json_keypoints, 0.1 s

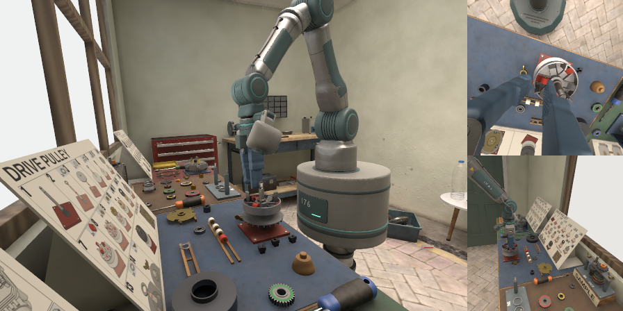R 474 103 124, 0 7 -100, 10 99 7, 25. Base. Camera 789 606 300, -44 -88 -16, -89 46 -5
{"arm": {"points": [473.4, 94.9, 243.5, 471.4, 81.0, 122.3, 475.7, 125.2, 125.3]}, "base": [0.0, 0.0, 0.000]}

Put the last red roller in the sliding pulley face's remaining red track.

{"arm": {"points": [482.2, 96.6, 282.5, 479.9, 82.7, 161.2, 484.9, 126.9, 164.3]}, "base": [0.1, -0.1, 0.000]}
